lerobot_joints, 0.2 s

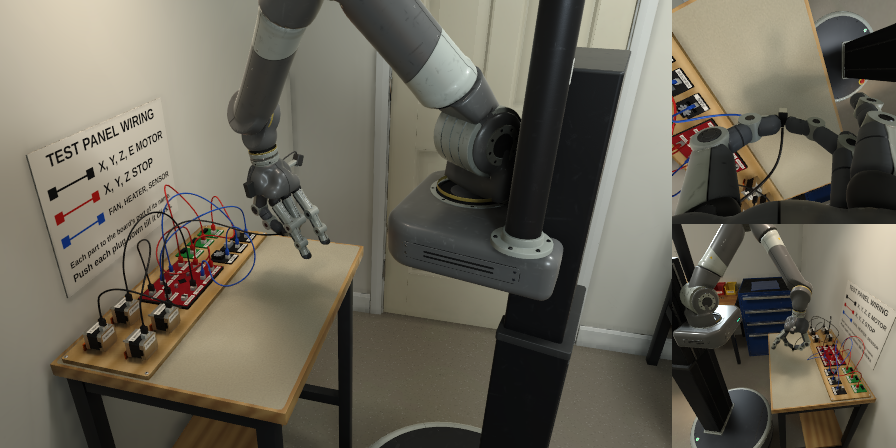R joints -56 38 -53 125 -131 -50 4, 452 42 144, -10 -13 -99, -97 22 7, 5, tips 0 -16 158, 30 95 176, 0 12 160, -30 97 175. Torso joints 844. Base. Camera -155 898 694, 43 -78 -45, -88 -48 -1
{"j1.pos": -55.9, "j2.pos": 38.3, "j3.pos": -52.9, "j4.pos": 125.4, "j5.pos": -131.5, "j6.pos": -49.6, "j7.pos": 4.4, "grip.pos": 3, "thumb_x.pos": 0.0, "thumb_y.pos": -16.2, "thumb_z.pos": 158.0, "index_x.pos": 30.3, "index_y.pos": 94.7, "index_z.pos": 176.4, "middle_x.pos": 0.0, "middle_y.pos": 12.0, "middle_z.pos": 159.9, "ring_x.pos": -30.3, "ring_y.pos": 96.8, "ring_z.pos": 175.4, "t1.pos": 844.2, "forward.pos": 0.0, "left.pos": 0.0, "turn_left.pos": 0.0}

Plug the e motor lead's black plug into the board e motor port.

{"j1.pos": -55.0, "j2.pos": 32.7, "j3.pos": -50.8, "j4.pos": 124.5, "j5.pos": -128.9, "j6.pos": -51.9, "j7.pos": 1.6, "grip.pos": 0, "thumb_x.pos": 0.0, "thumb_y.pos": -4.3, "thumb_z.pos": 151.0, "index_x.pos": 30.3, "index_y.pos": 94.6, "index_z.pos": 176.5, "middle_x.pos": 0.0, "middle_y.pos": -6.0, "middle_z.pos": 148.9, "ring_x.pos": -30.3, "ring_y.pos": 94.7, "ring_z.pos": 176.1, "t1.pos": 844.1, "forward.pos": 0.0, "left.pos": 0.0, "turn_left.pos": 0.0}
